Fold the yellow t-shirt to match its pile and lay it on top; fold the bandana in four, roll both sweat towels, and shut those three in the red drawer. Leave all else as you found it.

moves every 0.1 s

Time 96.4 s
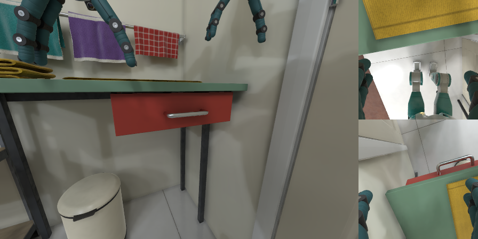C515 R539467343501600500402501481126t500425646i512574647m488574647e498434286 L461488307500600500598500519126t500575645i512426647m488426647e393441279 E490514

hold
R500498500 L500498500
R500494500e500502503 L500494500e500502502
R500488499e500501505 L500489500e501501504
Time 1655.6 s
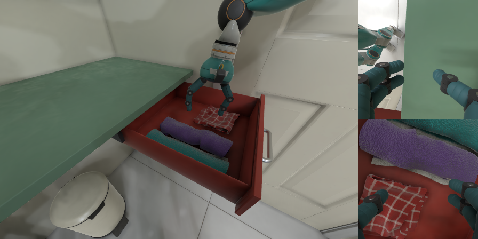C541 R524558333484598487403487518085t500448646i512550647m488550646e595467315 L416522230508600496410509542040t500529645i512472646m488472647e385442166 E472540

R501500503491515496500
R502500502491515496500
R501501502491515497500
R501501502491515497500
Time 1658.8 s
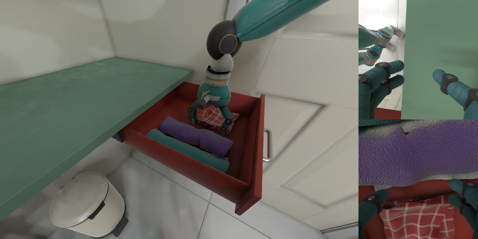C541 R526571327500600500418500557085t500448646i512551647m488551646e587470318 L416521230508600496410509542040t500529645i512472646m488472647e385442166 E472540

R500509499
R499508499
R499508498
R499508498501500500500
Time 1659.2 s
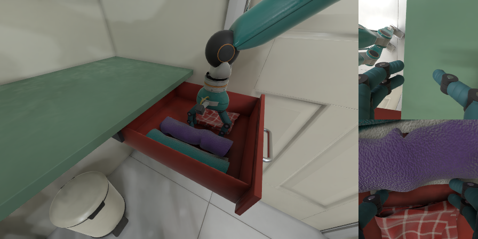C541 R526575327500600500418500557086t500448646i512551647m488551646e586473318 L416522230508600496410509542040t500529645i512472646m488472647e385442166 E472540

R499508498
hold
R500503499
hold
Rt500499500
Rt500496500i500504500m500504500
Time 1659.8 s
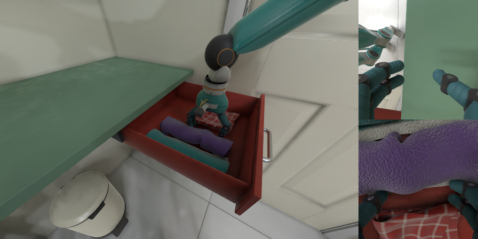C540 R526576326500600501418499557086t500448646i512551646m488551646e586474318 L416522230508600496410509542040t500529645i512472646m488472647e385442166 E472540

R500502500t500486499i500514500m500512500
R499502500t500475498i500521500m500519500
Rt500477497i500525497
R499502501500499500500t500488498i500519497m500509500
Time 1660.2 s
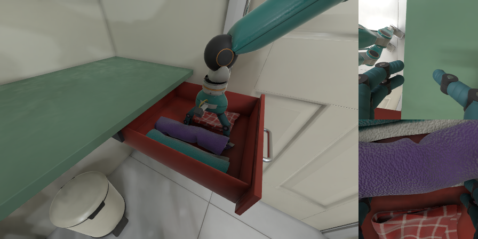C541 R525576326500600500418500557126t500423644i512575646m488570647e586474318 L416522230508600496410509542040t500529645i512472646m488472647e385442166 E472540

Ri500511497m500503500
R499501501t500501500
R499501501t500502501i500499500
R498500502500499500500t500503502i500497501
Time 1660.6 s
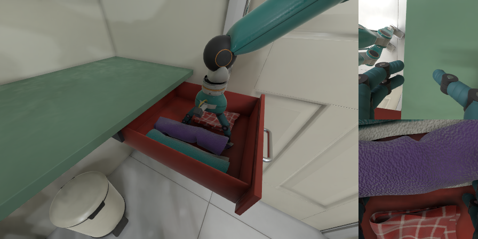C541 R525576327500600500417500556126t500422643i512581644m488572647e585474318 L416521230508600496410509542040t500529645i512472646m488472647e385442166 E472540

Rt500504502i500495501
R499501501t500505502i500494502
R499501501t500506503i500494503m500498501
R499501501500499500500t500509503i500492503m500495501
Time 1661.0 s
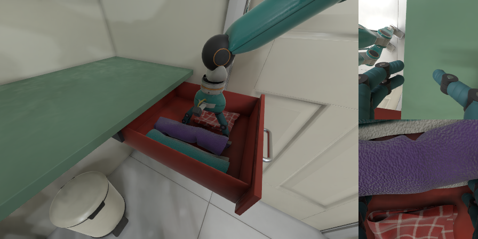C541 R524576327500600500417500555126t500425645i512576646m488571647e585474319 L416521230508600496410509542040t500529645i512472646m488472647e385442166 E472540

hold
R499502500t500507502i500493502m500496501
hold
Rt500503501i500497501m500499500
Rt500501500i500499500m500501499
Rm500502499
hold
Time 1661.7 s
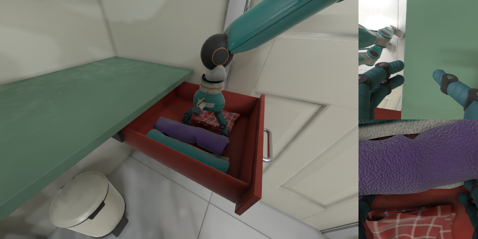C541 R524576328500600500416500555123t500429646i512571647m488567647e584474319 L416522230508600496410509542040t500529645i512472646m488472647e385442166 E472540

Rt500501500
hold
R501502500
R501501500t500501500
R502497503
R504493505
R504490506498499501500
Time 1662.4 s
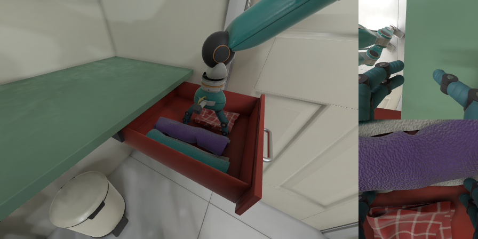C541 R525574329500600500416500555122t500430646i512571647m488568647e585473318 L416521230508600496410509542040t500529645i512472646m488472647e385442166 E472540

R503488506495499502500t500497500i500501500m500504500
R503487506495499503500
R503487505495498503500
R502487504496498503500m500501500
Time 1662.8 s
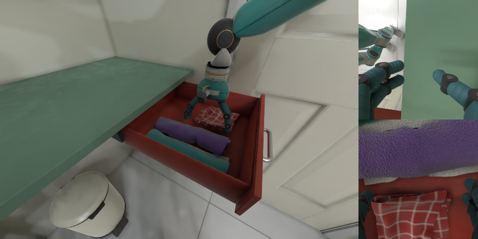C541 R526569331496600493415500553126t500427646i512572647m488572647e589471318 L416521230508600496410509542040t500529645i512472646m488472647e385442166 E472540

R501487503496499502500
R501487502496499502500
R501487502496499502500
R501487500496500502500e503492499
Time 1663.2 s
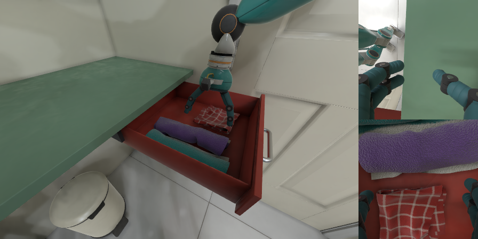C541 R526563332493599487414500551126t500427646i512572647m488572647e591468317 L416521230508600496410509542040t500529645i512472646m488472647e385442166 E472540

R501487499495500502500
R500487498495500502500
R499488498496500503500
R500487497496500502500
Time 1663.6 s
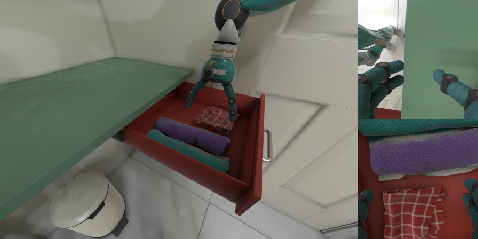C541 R526557331489598481414501551126t500427646i512572647m488572647e593466316 L416522230508600496410509542040t500529645i512472646m488472647e385442166 E472540

R500487497496500502500
R499487497496500502500
R500488496496500501500
R499488496497500501500
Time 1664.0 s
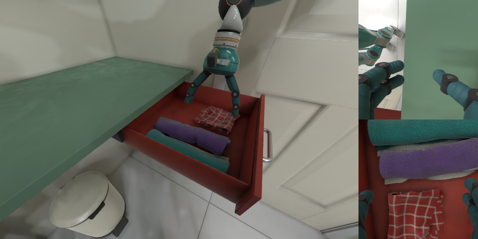C541 R526551329487596475414501551126t500427646i512572647m488572647e595464316 L416522230508600496410509542040t500529645i512472646m488472647e385442166 E472540

R499488496497500502500
R500487496497500502500
R500488497497500501500
R499488497497500501500
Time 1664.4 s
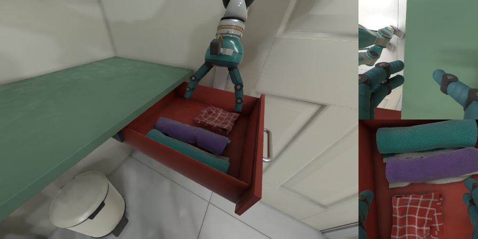C541 R525546328485595471414502551126t500427646i512572647m488572647e597462315 L416522230508600496410509542040t500529645i512472646m488472647e385442166 E472540

R499487496497500502500
R499487496497500502500
R499489496
R500493497499500500500
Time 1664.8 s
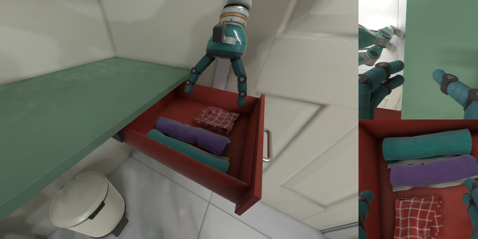C541 R525540326482593468414502551126t500427646i512572647m488572647e598460314 L416522230508600496410509542040t500529645i512472646m488472647e385442166 E472540

R500497499499500500500
R500500500
hold
hold
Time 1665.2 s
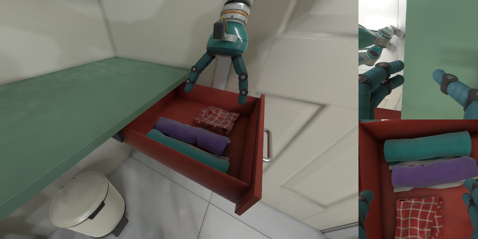C541 R525540326482593467414502551126t500427646i512572647m488572647e598460314 L416522230508600496410509542040t500529645i512472646m488472647e385442166 E472540

Re502505499
Re504514499
Re505519498
R500501500e505521498
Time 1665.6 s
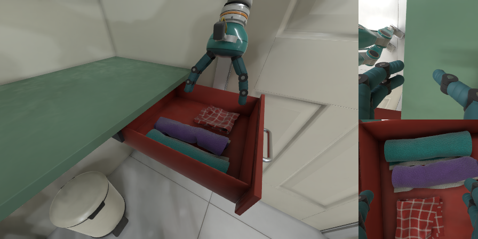C541 R525540326483593467414502551126t500427646i512572647m488572647e600465314 L416522230508600496410509542040t500529645i512472646m488472647e385442166 E472540

R499499501e504521497
Re503523497
Re503522497
Re502523497
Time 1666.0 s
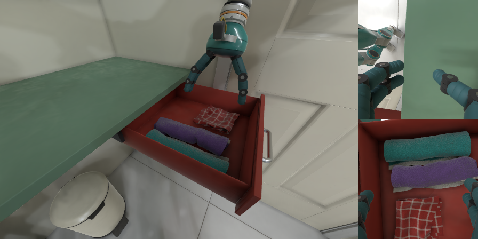C541 R525540326483593467414502551126t500427646i512572647m488572647e601475312 L416522230508600496410509542040t500529645i512472646m488472647e385442166 E472540

Re501524496
R499499501e500524495
Re498526495
R500500500501500500500e497527494
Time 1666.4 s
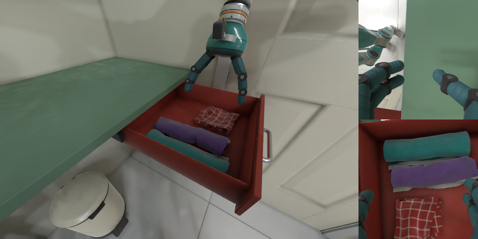C541 R525540326482593467414502551126t500427646i512572647m488572647e601485310 L416522230508600496410509542040t500529645i512472646m488472647e385442166 E472540

R500500500e496527494
Re494527494
R503500501501500500500t500507500i500493500m500493500e497519495 Lt500508500i500492500m500492500
R510498503503501500500t500512500i500489500m500489500e508501495 L501499500t500516500i500484500m500483500
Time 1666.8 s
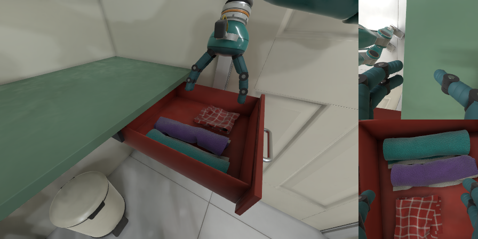C541 R526539326482593468414501552119t500431646i512567647m488568647e600496308 L416522230508600496410509542048t500533645i512468646m488469647e385442166 E472540

R515498504504502499500t500511499i500489499m500490499 Lt500523500i500477500m500476500
R517498504505502499500t500508499i500490499m500490499 L502499500t500525500i500474500m500474500
R517499504505501499500t500506500i500489500m500489500 L501499500t500526500i500475500m500478500
R517498504505501499500t500505500i500488500m500488500 L501499500t500522500i500481500m500481500
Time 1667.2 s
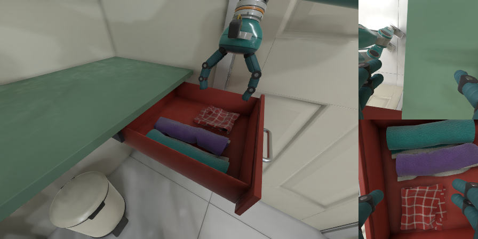C541 R533539328483596476416498554094t500442646i512553647m488554647e606493305 L416521230508600496410509542110t500565646i512437647m488439647e385442166 E472540

R517498503505502499500t500505500i500488500m500488500 L501499500t500512500i500489500m500489500
R518499502505502499500t500507500i500488500m500489500 L502499500t500505500i500491499m500490499
R518500502505502499500t500508500i500488500m500488500 L502498500t500504499
R517500503505502499500t500509500i500488500m500488500 Lt500502500i500497500
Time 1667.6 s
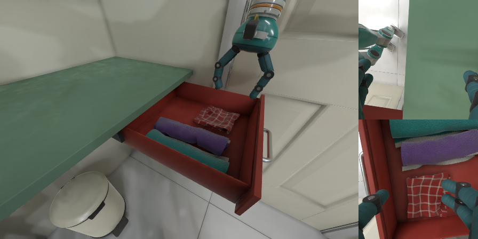C541 R541538329484597484417495556071t500451646i512539647m488539647e614489302 L417521230508600496410509542126t500575646i512426646m488426646e385442166 E472540

R517499503504501499500t500509500i500488500m500488500 L501499500
R517499502504501499500t500509500i500488500m500488500
R518500501505502500500t500509500i500488500m500488500 L501499500
R518500501505502501500t500512500i500488500m500488500e517495485 L502499500
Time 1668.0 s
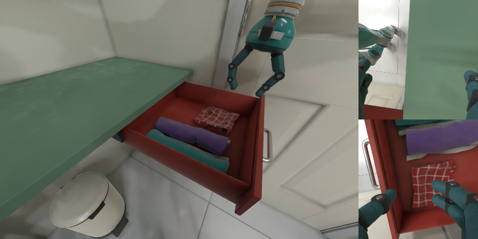C541 R549538331484598492418491557046t500462646i512524647m488525647e621485297 L417520230508600496410509542126t500575646i512426647m488425646e385442166 E472540

R518501501505501501500t500512500i500488500m500488500 L502499499
R518501501505501502500t500512500i500495500m500494500 L501499499
R518501501505502502500t500512500i500495500m500494500 L501499500
R518501500505502501500t500512500i500496500m500496500
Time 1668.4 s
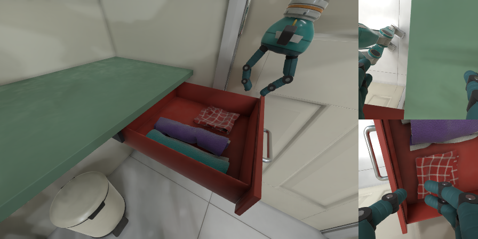C541 R557539331481598500420485558022t500477646i512516647m488516647e628481290 L418520230508600496410509542126t500575646i512426647m488425646e385441166 E472540

R518502500504501501500t500501499i500498499m500498499 L502499500
R518502500504501502500t500504498i500494498m500494498
R518502500505502502500t500505500i500499500m500499500 L501499500
R517502499505502502500t500503501 L501499499
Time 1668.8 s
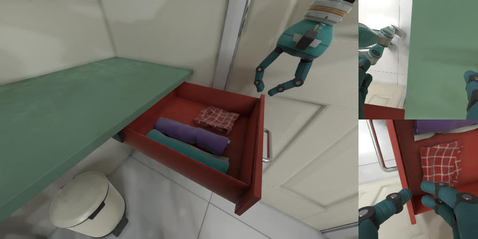C541 R565539332479597507422479559012t500483645i512512646m488512646e635475283 L419520230508600496410509542126t500575646i512426647m488425646e385441167 E472540

R518502499505502502500t500503501 L502499499
R518502499505502501500t500502499i500498499m500498499 L502499500
R517503499505502502500t500507497i500495498m500495498
R515503499506502502500t500502500i500501500m500501500 L501499500
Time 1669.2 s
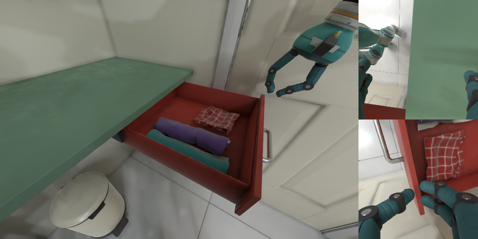C541 R572541331476596515424472559006t500487644i512510645m488510645e640472274 L419519230508600496410509542126t500575646i512426647m488425646e385441167 E472540

R515504498506501502500t500500501m500502501 L502499500
R515506498505501504500 L502499500
R515509498504501504500 L501499500
R515511498504500504500 L501498500
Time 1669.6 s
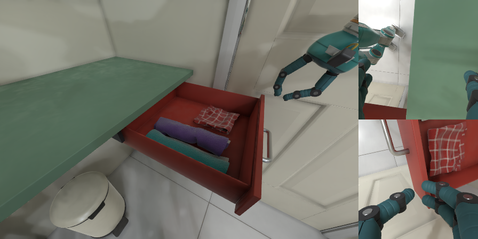C541 R579543331471593522427464557009t500486645i512513646m488512646e644477264 L420519230508600496410508542126t500575646i512426647m488425646e385441167 E472540

R513512497504500504500
R511514497503500505500 L501499500
R510515498503500505500 L502499500
R509516498504500504500 L502499500
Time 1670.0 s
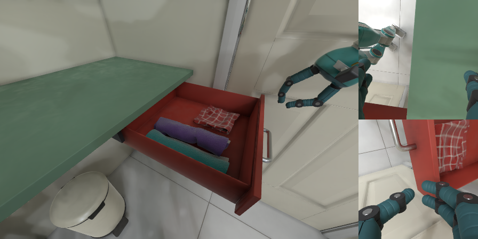C541 R584550330465590527429456555010t500486645i512513646m488512646e646484255 L420518230508600496410508542126t500575646i512426647m488425646e385441167 E472540

R506517498504500504500 L501499500
R503517499504500505500 L501499500
R502517500504500505500 L501499500
R500517501504500505500 L502499500
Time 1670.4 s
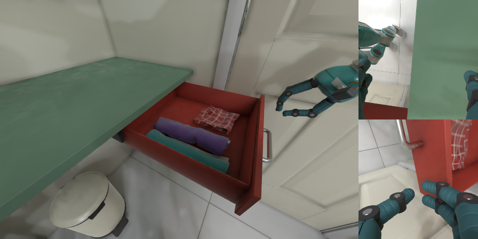C541 R585557330459585532433448552010t500486645i512513646m488512646e646490248 L421518230508600496410508542126t500575646i512426647m488425646e385441167 E472540

R497517502504500505500 L502499500
R496517502503500505500 L501499500
R495517502503500504500 L501499500
R493516503503501504500 L501499499
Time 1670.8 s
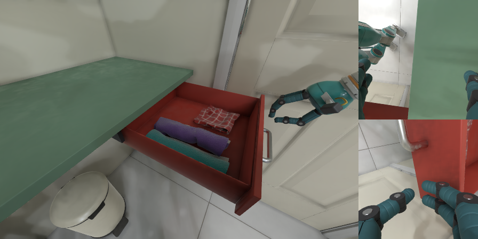C541 R583565331453580536437441549010t500486645i512513646m488512646e644498245 L422517230508600496410508542126t500575646i512426647m488425646e385441167 E472540

R491515504503501504500 L502499499
R491515503503500504500
R492511503503500503500 L501499500
R496506502
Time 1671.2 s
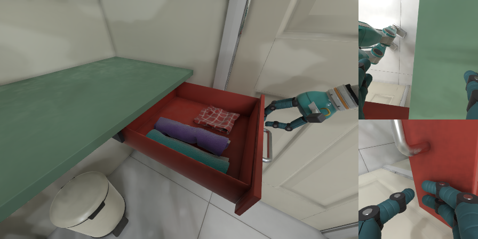C541 R580570332449576540440435547010t500486645i512513646m488512646e641505245 L422517230508600496410508542126t500575646i512426647m488425646e385441167 E472540

hold
hold
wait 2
R498500501
R497500502
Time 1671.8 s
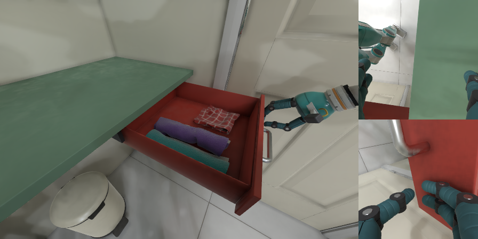C541 R579570332449576540440435547009t500486645i512512646m488512646e641505245 L422517230508600496410508542126t500575646i512426647m488425646e385441167 E472540

R496500502501499501500
R494500502i500501501
R493501503i500502501
R493501504500500501500i500503501
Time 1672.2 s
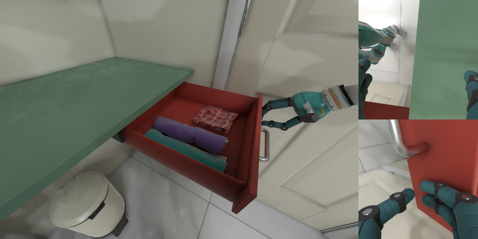C541 R577570333448575540440434546008t500486645i512511646m488512646e640506246 L422517230508600496410508542126t500575646i512426647m488425646e385441167 E472540

R492501505501500501500i500504501
R491501505501500501500i500504502
R490501506501500501500i500505502
R488501507501500502500
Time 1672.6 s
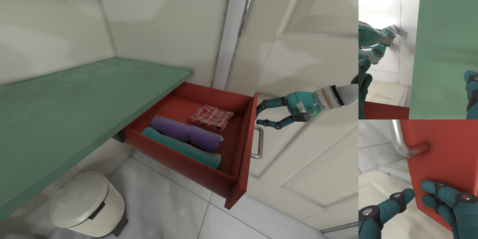C541 R573571335446574541441432545009t500486645i512512647m488512646e639508247 L422517230508600496410508542126t500575646i512426647m488425646e385441167 E472540

R487501508501500502500
R485502508502500502500i500504501
R484502509502500502500i500504501
R482502510502500502500
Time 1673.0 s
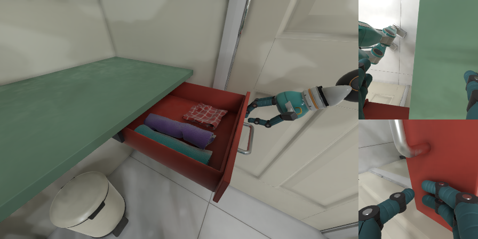C541 R567571339444571543444429543010t500486645i512513647m488512646e636512250 L422517230508600496410508542126t500575646i512426647m488425646e385441167 E472540

R481502512502500503500
R479502512502499503500
R478502512502499503500
R478502513502500503500
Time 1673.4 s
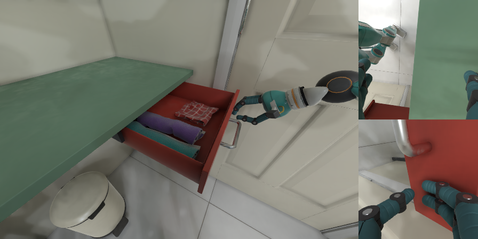C541 R559572344440567544447426540010t500486645i512513647m488512646e631517254 L422517230508600496410508542126t500575646i512426647m488425646e385441167 E472540

R478502513503500503500
R477502513503500503500
R477502513502500504500
R477502513502499504500
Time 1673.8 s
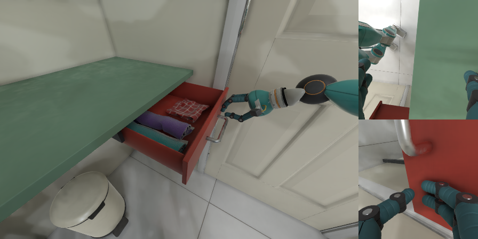C541 R549573349436562546451421537009t500486645i512512646m488512646e625523259 L422517230508600496410508542126t500575646i512426647m488425646e385441167 E472540

R477502513503499503500
R477503513503500503500i500504501
R476503513502500503500
R477503513502499503500
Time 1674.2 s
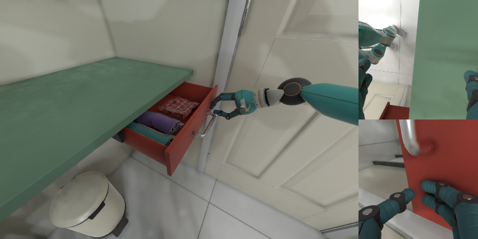C541 R539574354433557548454418533009t500486645i512513646m488512646e618527264 L422517230508600496410508542126t500575646i512426647m488425646e385441167 E472540

R477502513503499503500i500505502
R478502512503500503500
R478502512502500503500
R479502512502500503500
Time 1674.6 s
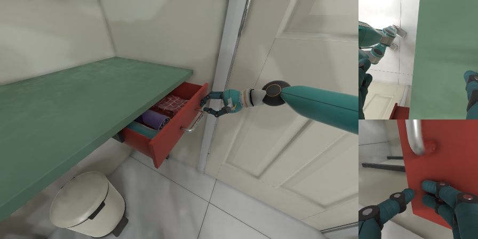C541 R530575360430552549458414530010t500486645i512513647m488512646e611530268 L422517230508600496410508542126t500575646i512426647m488425646e385441167 E472540

R480502511502500503500
R481503511502499503500
R482502510502499503500
R483502510502500502500i500503501
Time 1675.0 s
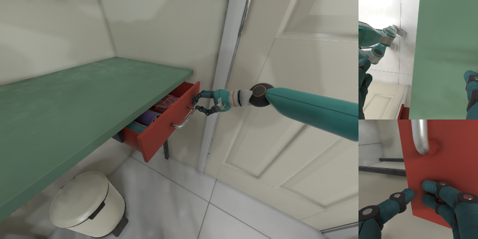C541 R522575364427547550461412527010t500486645i512514647m488512646e604533272 L422517230508600496410508542126t500575646i512426647m488425646e385441167 E472540

R484502509502500502500
R486502508501500502500
R487502507501500502500
R488501507501500502500
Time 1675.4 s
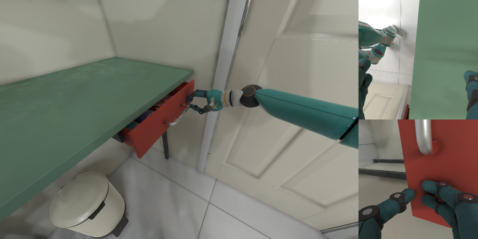C541 R516576367426544551464410525010t500486645i512514646m488512646e598534275 L422517230508600496410508542126t500575646i512426647m488425646e385441167 E472540

R490501506501500501500i500503502
R491501506501500501500
R492501505501500501500i500503502
R493501504501500501500
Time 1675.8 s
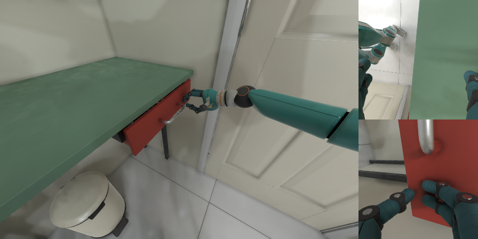C541 R513576369425541551466409523010t500486645i512513647m488512646e593535277 L422517230508600496410508542126t500575646i512426647m488425646e385441167 E472540

R494501504
R495501504500500501500i500502501
R495501503
R496501503
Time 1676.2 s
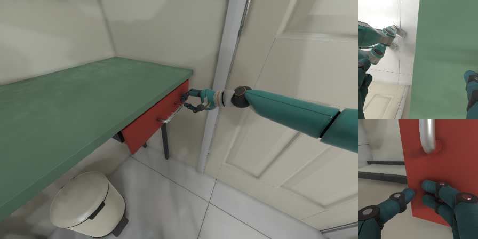C541 R511577370424540551467409523010t500486645i512513647m488512646e591536277 L422517230508600496410508542126t500575646i512426647m488425646e385441167 E472540

R497500502501500500500
Ri500502500
hold
hold
R498501501
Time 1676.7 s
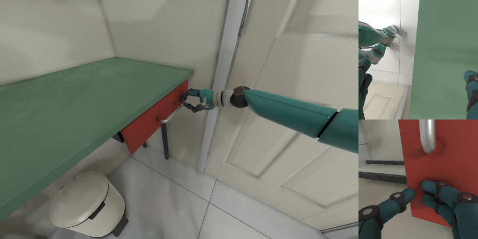C541 R510577371424540552467408522010t500486645i512513646m488512646e590536278 L422517230508600496410508542126t500575646i512426647m488425646e385441167 E472540

R497501502500500501500
R496501502i500503501
R495501503
R494501503
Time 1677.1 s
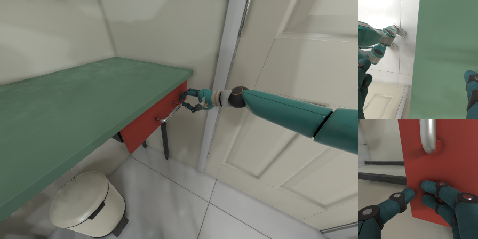C541 R508577371424539551468408522009t500486645i512513646m488512646e588536278 L422517230508600496410508542126t500575646i512426647m488425646e385441167 E472540

R494501503501500501500i500503502
R495501502i500503502
R496500502
R496500502
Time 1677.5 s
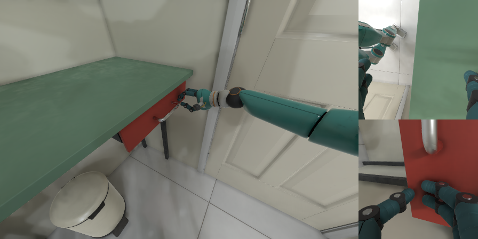C541 R507577372423538552469407521009t500486645i512512647m488512646e586536279 L422517230508600496410508542126t500575646i512426647m488425646e385441167 E472540

R496500502
R497501502
R497501502500500501500
R496501502i500505502
